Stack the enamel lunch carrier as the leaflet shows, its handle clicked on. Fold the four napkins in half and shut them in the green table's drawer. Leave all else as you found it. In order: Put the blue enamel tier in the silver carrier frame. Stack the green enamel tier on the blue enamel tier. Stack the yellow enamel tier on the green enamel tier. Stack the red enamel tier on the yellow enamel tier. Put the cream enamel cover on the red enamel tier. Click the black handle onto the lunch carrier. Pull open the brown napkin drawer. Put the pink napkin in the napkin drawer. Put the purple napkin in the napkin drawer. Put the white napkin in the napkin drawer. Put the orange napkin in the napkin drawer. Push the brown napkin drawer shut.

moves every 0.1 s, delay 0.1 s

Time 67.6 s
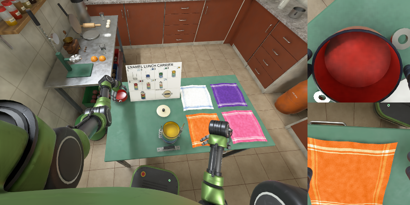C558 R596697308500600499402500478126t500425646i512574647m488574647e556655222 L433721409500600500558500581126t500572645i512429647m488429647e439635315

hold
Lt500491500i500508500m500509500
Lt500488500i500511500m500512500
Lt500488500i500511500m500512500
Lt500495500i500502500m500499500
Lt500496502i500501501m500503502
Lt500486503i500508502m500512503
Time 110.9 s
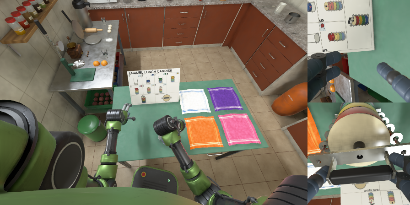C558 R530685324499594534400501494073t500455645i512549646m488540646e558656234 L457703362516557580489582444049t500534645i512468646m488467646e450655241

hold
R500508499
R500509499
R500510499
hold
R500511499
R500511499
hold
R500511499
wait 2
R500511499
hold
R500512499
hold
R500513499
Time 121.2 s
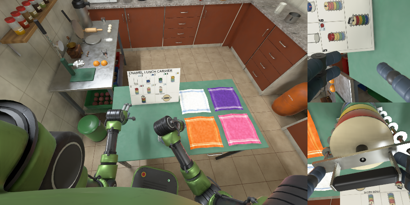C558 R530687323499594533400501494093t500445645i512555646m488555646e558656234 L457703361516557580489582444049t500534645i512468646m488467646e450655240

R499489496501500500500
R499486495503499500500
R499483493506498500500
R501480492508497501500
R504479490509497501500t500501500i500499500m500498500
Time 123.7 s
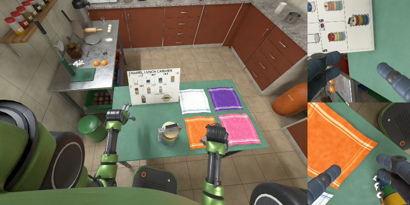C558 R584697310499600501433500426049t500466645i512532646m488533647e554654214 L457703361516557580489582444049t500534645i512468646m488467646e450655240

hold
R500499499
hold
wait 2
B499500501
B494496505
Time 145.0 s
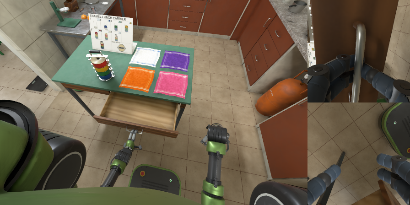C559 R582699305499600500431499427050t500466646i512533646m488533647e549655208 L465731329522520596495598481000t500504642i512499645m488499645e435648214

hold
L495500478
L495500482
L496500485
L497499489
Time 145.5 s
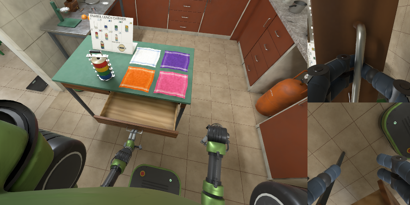C559 R582699305499600500431500427050t500466646i512533646m488533647e549655208 L466731329522520596495598481000t500503642i512499644m488500645e435648214

L498499493
L499499496
L499499497
L499499497
hold
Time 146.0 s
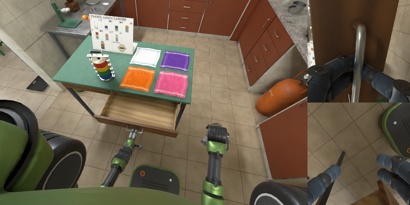C558 R581696311500600500434500425050t500466646i512533646m488533647e552652214 L464728332519521596496598480000t500502641i512500644m488501644e438646216

hold
Lt500473481
hold
Lt500479486i500517490m500517490
Lt500493496i500506497m500506497
Lt500501500i500499500m500499500
Lt500512502i500487501m500487501
Lt500521503i500478502m500478502
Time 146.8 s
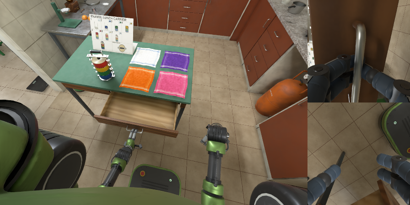C558 R582696311499600500434500425050t500466646i512533646m488533647e552652214 L464728332518521596496598480000t500504642i512498644m488499644e438646217

Lt500526503i500476502m500476502
Lt500518502i500480502m500480502
hold
hold
Lt500502500m500497500
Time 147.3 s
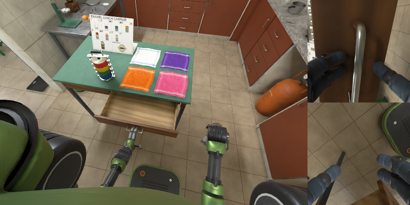C558 R582696311500600500434500425050t500466646i512533646m488533647e552652215 L464728332518521596496598480040t500530645i512472647m488472647e438645217

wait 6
L500500500
hold
hold
L499499498
R499499501 L499498496
R497499502500499500500 L498497492
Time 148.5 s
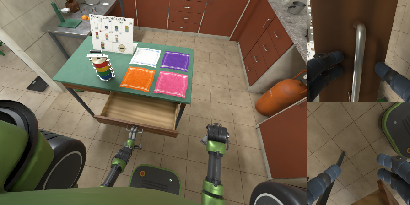C558 R582696311500600500434500425050t500466646i512533646m488533647e552652215 L464728332519521596496598480044t500531645i512471647m488470647e438645216

R495498503500498500500 L498496488
R494498504500497500500 L497495484
R493497504500497500500 L496493481
R493497505500497500500 L496490481500501501500
R493497505500497500500 L496487482499501503500
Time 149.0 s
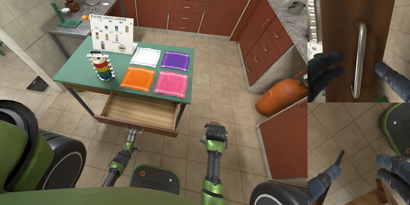C558 R579695313500600500437500423050t500466646i512533646m488533647e553653215 L463726325519521596496598479044t500531645i512471647m488470647e436642211

R493497505500496500500 L497480486497503508500
R492498505 L498473490495504512500
R492498505500496500500 L498465493494505516500
R493498505500497500500 L498461496493506518500
R493497505500497500500 L498458497493506519500
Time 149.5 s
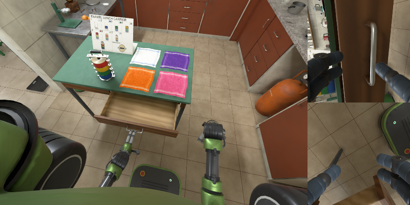C558 R576694315500600500441500420050t500466646i512533646m488533647e554653217 L462715321520531593478594473044t500531645i512471647m488470647e429637205

R493497505500497500500 L499459498493506520500
R493497505500497500500 L502461499493507519500
R493497505500497500500 L505467501494509518500
R493498505500497500500 L510476503495512516500
R492498505500496500500m500499500 L516485505497515513500
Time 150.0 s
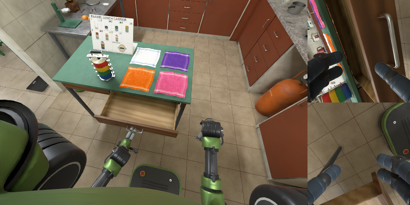C558 R573693317500600500444500417050t500466646i512533646m488533647e555653219 L463700321521546586451581469044t500531645i512471647m488470647e420635206

R493498505 L522493507498518511500
R493497505500497500500 L525497509498520510500
R493497505500497500500 L526500509498521509500
R492497505501496500500 L526501508498521509500
R492497505501496501500 L525501507498521509500
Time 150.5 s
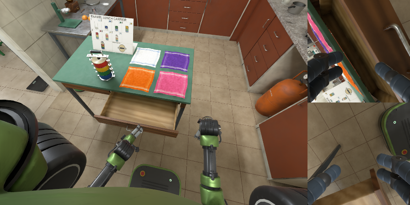C558 R570692319500600500448500414049t500466646i512533646m488532647e556654220 L473699324536553577433572483044t500531645i512471647m488470647e421639212

R493497505500497501500 L525501506499521509500
R493497505500497500500 L524501506499521509500
R493498505500497500500t500501500m500499500 L523501506499520509500
R493498505500497500500i500499500 L522500506499520509500
R493497505500497500500 L521499505499521509500
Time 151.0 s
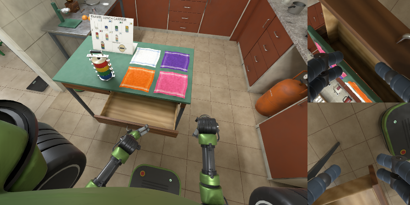C558 R567691322500600500452500412049t500467646i512532646m488532647e556654222 L484699326550560563422562503044t500531645i512471647m488470647e425644218

R493497505500497500500 L520499503499521509500
R492497504500496500500 L519499503500521509500
R492498504 L518500503500520510500
R492497504500497500500 L517499503500520510500
R493497504500497500500 L516499503500520510500
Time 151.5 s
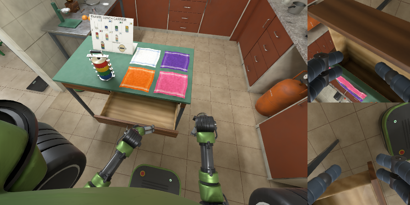C558 R564690324500600500456500410048t500467646i512532646m488532647e557654224 L492700327557568546418551527044t500531645i512471647m488470647e428647224

R493497505500496500500 L515498503500521510500
R493497505500496500500 L514498503500521510500
R493497505500497500500 L513497503501521510500
R493497505500497500500 L512497503501520510500
R493498504500497500500 L511497502501520510500
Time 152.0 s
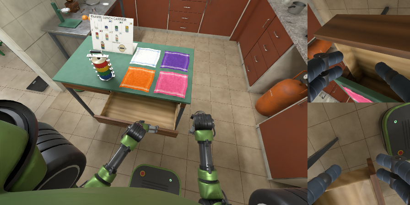C558 R561689326500600500461500408048t500467646i512532646m488532647e557654226 L498699329558576529424539551044t500531645i512471647m488470647e432650231

R492497504500497500500 L510496503501520510500
R492497504500497500500 L509496503501520510500
R492497505501497500500 L508496504501520511500
R493497505501496500500 L507496504501520511500
R493497505 L507495504502520511500
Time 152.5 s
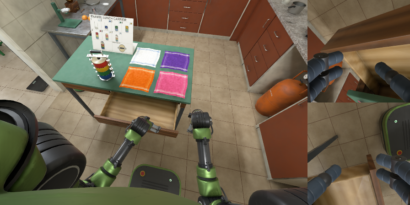C558 R558688328500600500465500406048t500467646i512532646m488532647e557654228 L501698330552584513436528572044t500531645i512471647m488470647e436652238

R493497504500497500500 L506494505502520510500
R492497504500497500500 L505493505502520511500
R492497504500496500500 L504493506502520511500
R492497504500496501500 L503492506503520511500
R493497504 L503492507503520511500
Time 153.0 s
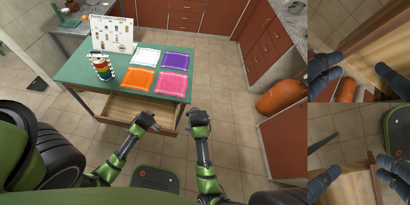C558 R554687330500600500470500405048t500467646i512532646m488532647e557655230 L503696332540592502457517589044t500531645i512471647m488470647e440654244

R493497504500497500500 L502491508503519511500
R493497504500497500500 L502491509503519511500
R492497504500496500500 L502490510503519511500
R492497504500497500500 L502489510503519511500
R492497504500497500500 L501488511503519511500
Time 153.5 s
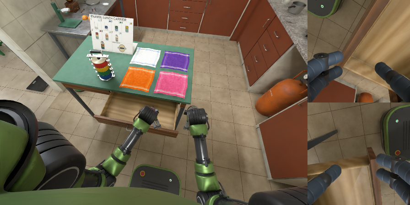C558 R551686332500600500474500403048t500467646i512532646m488532647e557655233 L504692336525597497481508598044t500531645i512471647m488470647e445654251

R493497505500497500500t500501500m500499500 L500488511504519511500i500499500m500499500
R493497505500497500500 L500487513504519512500
R493497505500497500500 L500487513504519512500
R493497504500497500500 L500487513504518511500
R494498503500497500500 L500489511504516509500
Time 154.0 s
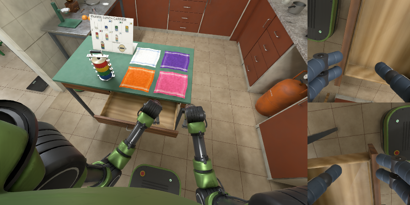C558 R548685334500600500478500402047t500468646i512532646m488531647e556655235 L503687341507600497508502600044t500531645i512470647m488469647e450655258

R495498502 L500491508503512507500
L500494505502508505500
R498499500
R499499500
hold
